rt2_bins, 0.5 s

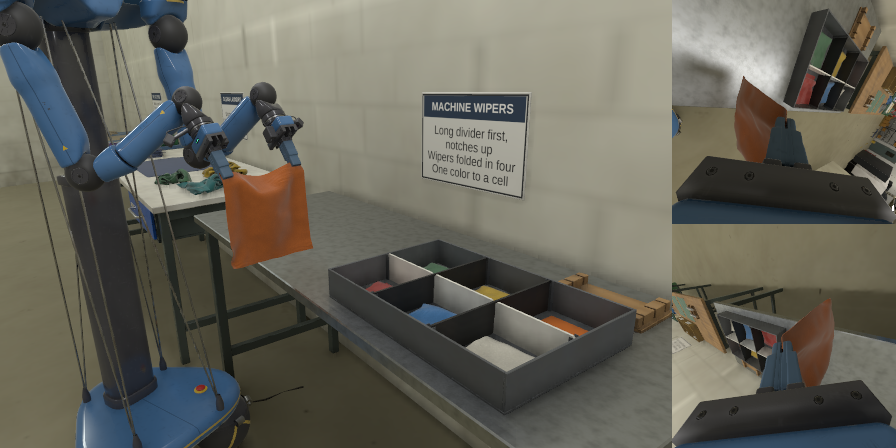R 485 10 294, 60 -10 -79, -76 22 -61, 2. L 539 211 294, 58 -18 -80, 77 -22 60, 2. Base. Camera 1382 -817 512, -55 79 -29, 83 56 -5

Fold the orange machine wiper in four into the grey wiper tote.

0 109 172 121 133 142 105 255 127 169 122 130 142 105 255 128 128 128
